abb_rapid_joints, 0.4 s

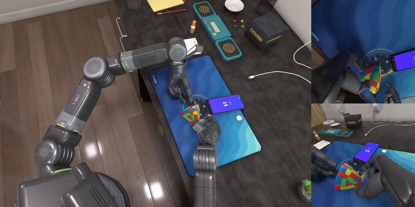R joints 120 6 -80 74 69 -50 81, 688 184 42, -8 66 -74, 99 12 0, 31, tips 15 15 124, 15 79 125, 6 43 74, -10 41 66, -22 39 59. L joints 132 49 -90 62 119 -97 118, 676 289 60, 11 -89 -45, 14 -43 89, 30, tips 15 -25 124, 24 -69 125, 7 -69 125, -10 -40 66, -21 -39 59. Torso joints 28. Camera 414 0 801, 16 38 -91, 94 -33 2
T_ROB_R: MoveAbsJ [119.8,6.2,-80.2,73.8,69.2,-49.9,81.2], vmax, fine, tool0;
T_ROB_R: g_MoveTo 31.1;
T_ROB_R: Set_thumb [15.4,14.9,124.1];
T_ROB_R: Set_index [15.2,78.6,124.8];
T_ROB_R: Set_middle [6.3,43.3,74.3];
T_ROB_R: Set_ring [-10.0,40.6,65.8];
T_ROB_R: Set_little [-21.7,39.4,59.3];
T_ROB_L: MoveAbsJ [132.3,49.2,-89.8,61.5,119.2,-97.0,118.1], vmax, fine, tool0;
T_ROB_L: g_MoveTo 29.6;
T_ROB_L: Set_thumb [15.0,-24.6,123.9];
T_ROB_L: Set_index [24.2,-69.2,125.0];
T_ROB_L: Set_middle [6.5,-69.1,125.2];
T_ROB_L: Set_ring [-9.6,-40.1,65.6];
T_ROB_L: Set_little [-21.2,-39.4,59.3];
Set_torso [27.6];

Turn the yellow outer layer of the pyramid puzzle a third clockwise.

T_ROB_R: MoveAbsJ [119.3,5.5,-80.4,73.2,68.9,-49.4,80.9], vmax, fine, tool0;
T_ROB_R: g_MoveTo 29.0;
T_ROB_R: Set_thumb [15.4,16.9,124.1];
T_ROB_R: Set_index [15.2,76.6,124.8];
T_ROB_R: Set_middle [6.3,43.3,73.8];
T_ROB_R: Set_ring [-10.0,40.6,65.2];
T_ROB_R: Set_little [-21.5,39.5,59.3];
T_ROB_L: MoveAbsJ [131.9,49.1,-89.7,62.3,119.3,-96.4,118.5], vmax, fine, tool0;
T_ROB_L: Set_thumb [15.2,-24.4,123.9];
T_ROB_L: Set_index [24.2,-69.0,125.0];
T_ROB_L: Set_middle [6.5,-68.9,125.2];
T_ROB_L: Set_little [-21.0,-39.4,59.4];
